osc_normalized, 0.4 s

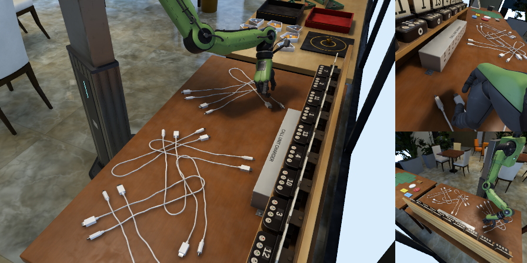R 381 -532 850, 23 -30 -93, -91 -39 -10, 15, tips 17 26 106, 17 68 108, 6 44 74, -10 40 66. Base. Camera -485 -1161 1536, 47 59 -65, 79 -62 1

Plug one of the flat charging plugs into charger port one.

[-0.016, 0.109, 0.004, 0.038, 0.095, -0.395, 0.68, 0.000, 0.000, 0.000, 0.000, 0.000, 0.000, 0.000, 0.000, 0.000, 0.000, 0.000, 0.000, 0.000, 0.000, 0.000]
